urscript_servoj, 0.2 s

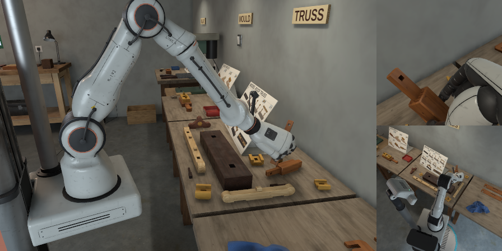R joints 5 27 115 31 -15 47, 761 -36 125, 55 44 -71, 50 -86 -14, 17, tips 21 40 176, 21 93 177, 9 64 89, -14 60 80, -31 59 73. Torso joints 505. Base. Camera 56 -758 592, 37 86 -36, 91 -41 -2
servoj([0.0847, 0.4666, 2.0083, 0.5468, -0.2545, 0.8215])
rq_move(223)
set_thumb([0.021, 0.040, 0.176])
set_index([0.021, 0.093, 0.177])
set_middle([0.009, 0.064, 0.089])
set_ring([-0.014, 0.060, 0.080])
set_little([-0.031, 0.059, 0.073])
set_torso([0.505])
set_base([0.000, 0.000, 0.0000])

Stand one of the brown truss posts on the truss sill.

servoj([0.0350, 0.4189, 2.1169, 0.7045, -0.4006, 0.9222])
rq_move(252)
set_thumb([0.024, 0.065, 0.168])
set_index([0.025, 0.068, 0.169])
set_middle([0.009, 0.063, 0.089])
set_little([-0.030, 0.059, 0.073])
set_base([0.000, 0.000, -0.0002])
